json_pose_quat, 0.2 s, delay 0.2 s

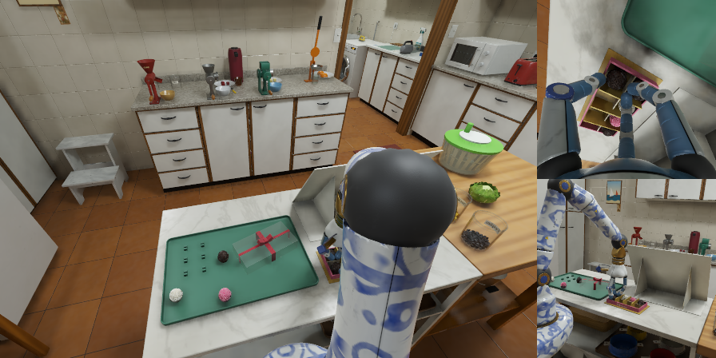R 386 -157 44, 0 1 -100, 100 -3 0, 25, tips 0 -41 147, 9 5 147, -8 5 147. Base. Camera 25 130 651, 77 -19 -61, -24 -97 0
{"arm": {"position": [0.386, -0.157, 0.044], "rotation": [0.003, -0.718, -0.696, -0.004], "gripper": 0.025, "thumb": [0.000, -0.041, 0.147], "index": [0.009, 0.005, 0.147], "middle": [-0.008, 0.005, 0.147]}, "base": [0.000, 0.000, 0.000]}

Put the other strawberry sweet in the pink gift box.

{"arm": {"position": [0.385, -0.120, 0.083], "thumb": [0.000, -0.042, 0.147]}}
